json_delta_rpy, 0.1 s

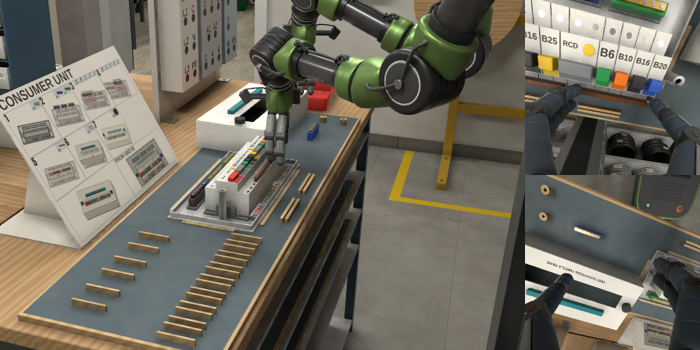R 384 -406 1056, 0 0 -100, -19 98 0, 106, tips 0 -62 146, 12 61 147, -12 61 147. L 421 -199 966, -2 1 -100, -11 -99 -1, 92, tips 0 57 144, 12 -47 146, -12 -56 147. Base. Camera 365 1133 1509, 6 -91 -41, -100 -8 1

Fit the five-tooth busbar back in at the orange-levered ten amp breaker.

{"left": {"grip": 0.59}}
